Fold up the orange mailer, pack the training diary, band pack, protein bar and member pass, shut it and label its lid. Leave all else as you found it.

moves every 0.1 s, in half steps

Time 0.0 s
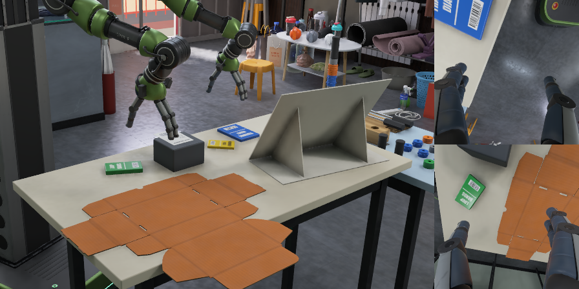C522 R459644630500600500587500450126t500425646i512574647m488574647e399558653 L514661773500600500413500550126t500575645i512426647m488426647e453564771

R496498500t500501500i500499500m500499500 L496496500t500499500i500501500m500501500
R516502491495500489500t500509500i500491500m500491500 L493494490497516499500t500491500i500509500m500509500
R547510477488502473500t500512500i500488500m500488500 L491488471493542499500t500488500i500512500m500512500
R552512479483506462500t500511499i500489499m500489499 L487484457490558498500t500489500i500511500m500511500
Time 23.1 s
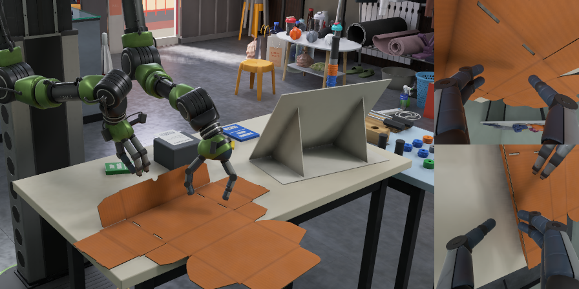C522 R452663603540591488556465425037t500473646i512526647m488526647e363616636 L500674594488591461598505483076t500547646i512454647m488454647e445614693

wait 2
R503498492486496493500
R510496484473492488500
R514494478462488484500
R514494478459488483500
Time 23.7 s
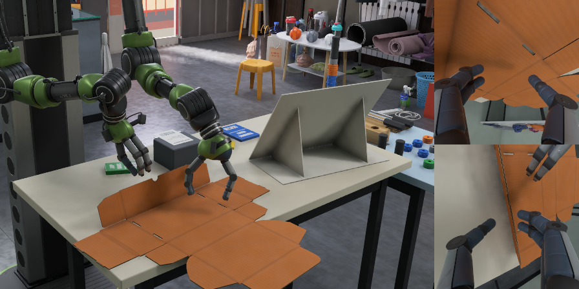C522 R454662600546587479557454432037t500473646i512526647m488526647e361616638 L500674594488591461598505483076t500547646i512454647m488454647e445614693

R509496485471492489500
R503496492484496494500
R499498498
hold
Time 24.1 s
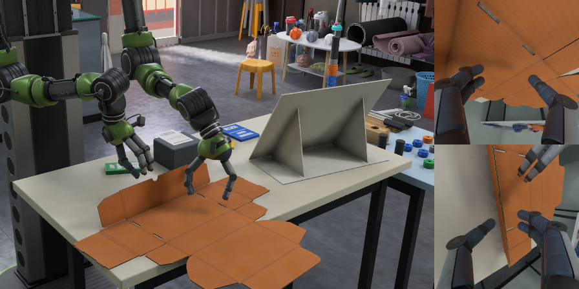C522 R455662598551581470557443441037t500473646i512526647m488526647e359617639 L500674594488591461598505483076t500547646i512454647m488454647e445614693

hold
R505522496t500504500i500495500m500495500
R509544491t500505500i500494500m500494500
R512556488t500505500
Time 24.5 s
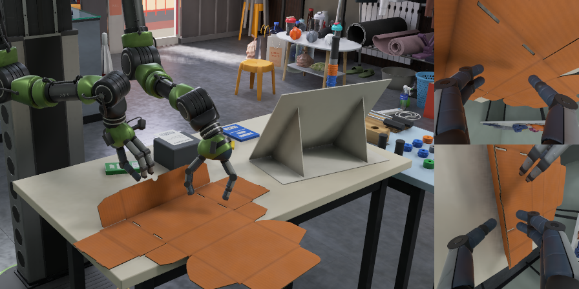C522 R456665597551581470557443441030t500476646i512523647m488523647e359617639 L500674594488591461598505483076t500547646i512454647m488454647e445614693

R510550489t500505500i500494500m500494500
R506532493t500505500i500494500m500494500
Rt500505500i500494500m500494500
R500502500t500505500i500494500m500494500
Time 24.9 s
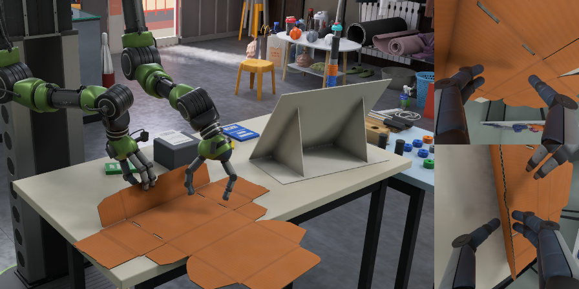C522 R458672596551581470557443441018t500482646i512516647m488516647e361616638 L500674594488591461598505483076t500547646i512454647m488454647e445614693

Rt500505500i500494500m500494500
Rt500505500i500494500m500494500
Rt500505500i500494500m500494500
Rt500505500i500494500m500494500
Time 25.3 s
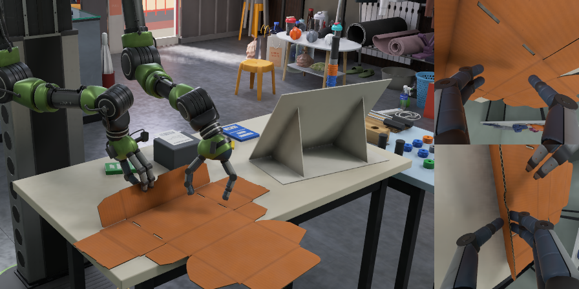C522 R458672596551581470557443441006t500487646i512510647m488510647e361616638 L500674594488591461598505483076t500547646i512454647m488454647e445614693

Rt500505500i500495500m500495500
Rt500501499i500498499m500498499
Rt500509495i500492496m500492496
Rt500518490i500486492m500486492
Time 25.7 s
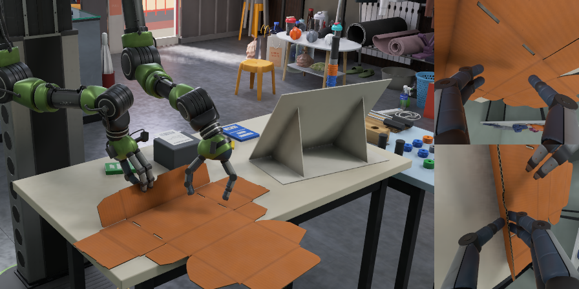C522 R458672596551581470557443441000t500490645i512506647m488506647e361616638 L500674594488591461598505483076t500547646i512454647m488454647e445614693

Rt500523487i500482490m500482490
hold
Ri500483491m500483491
R493498503
R487498506500502500500t500521489
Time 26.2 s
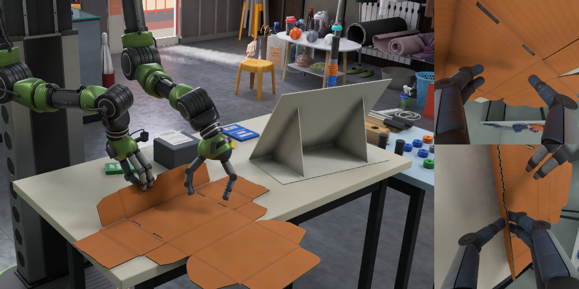C522 R457672596551581470557443441000t500491644i512505646m488505646e361616638 L500674594488591461598505483076t500547646i512454647m488454647e445614693

R475498512500504500500
R464500517500506500500
R453500522500508500500
R445500523499510498500
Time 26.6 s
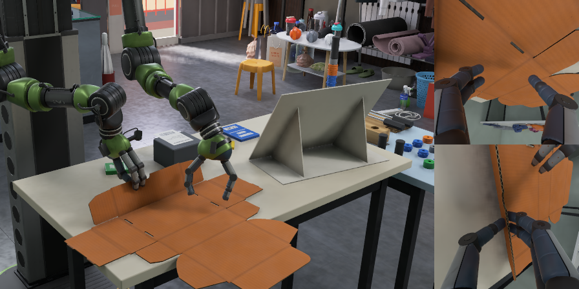C522 R451672598550581469555443439000t500491644i512505646m488506646e356617641 L500674594488591461598505483076t500547646i512454647m488454647e445614693

R441498525499510498500
R441500525500510500500
R447498524500510500500
R453500522500508500500
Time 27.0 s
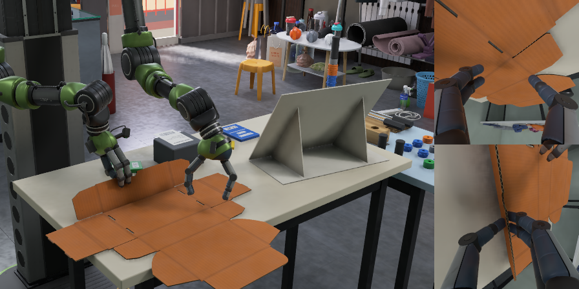C522 R442672602548581465551442436000t500491644i512505646m488506646e346618645 L500674594488591461598505483076t500547646i512454647m488454647e445614693

R464500517500506500500
R475500512500504500500
hold
hold
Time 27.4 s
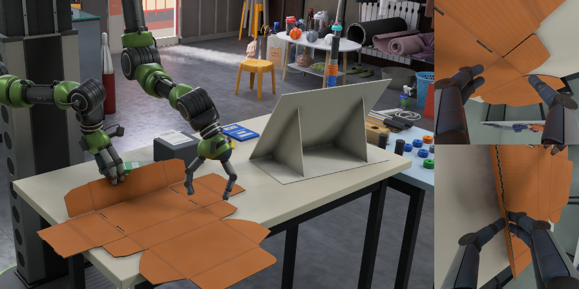C522 R438672604547581464549442435000t500491644i512505646m488506646e341618647 L500674594488591461598505483076t500547646i512454647m488454647e445614693

hold
Rt500516492i500487494m500486493 L472506497500498500500
Rt500505498i500495498m500495498 L445514494500496500500
Rt500499500i500501500m500501500 L422520492500496500500
R496496502t500498500i500502500m500502500 L420522493500496500500
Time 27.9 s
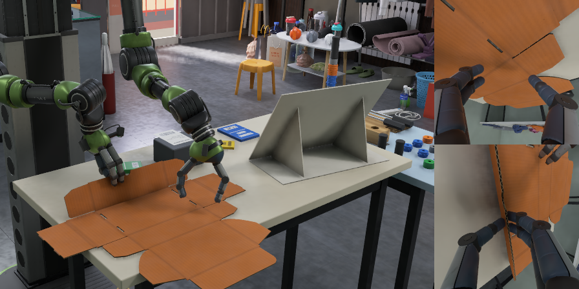C522 R438672604547581464549443435000t500490645i512506646m488507647e341618647 L493676593489591461599505484076t500547646i512454647m488454647e442615694

R492480506t500497500i500503500m500503500 L442530493
R490460511t500497500i500504500m500504500 L470538496500498500500
R488446517t500487500i500514500m500514500 L491540500
R485448511500496500500t500479500i500520500m500520500 L498532501
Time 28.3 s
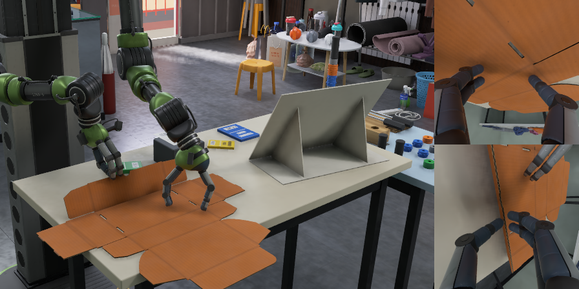C522 R436667605547581464549443435011t500484645i512512646m488513647e340618648 L486682592490591461599505486076t500547646i512454647m488454647e440615694

R468474482505478502500t500485501i500518500m500518500 L499520503
R447506445512454503500
R429536416516440501500t500498500 Lt500501500
R423554403517434499500t500499500
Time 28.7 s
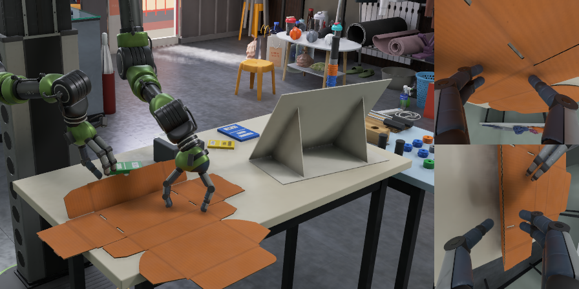C522 R429665599552583479562446443043t500469645i512529646m488530647e340618649 L486682591490591460599505486076t500546645i512453646m488454647e441615694

R426572409515436493500i500501500 Li500502501
R435582420512442492500 Lt500502501
R454564448507460492500
Li500503501
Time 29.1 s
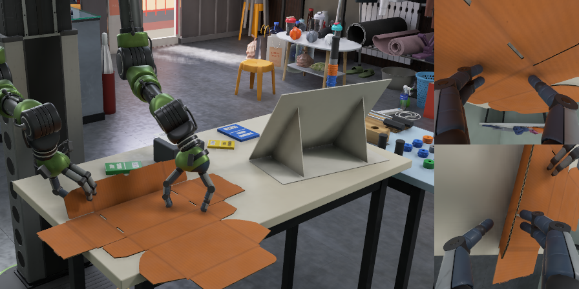C522 R418678586559581506576447463045t500469645i512530646m488530647e346618644 L486682591490591460599505486076t500546645i512453646m488454647e441615694

hold
hold
R502500499499500503500 Li500503501
Lt500503500
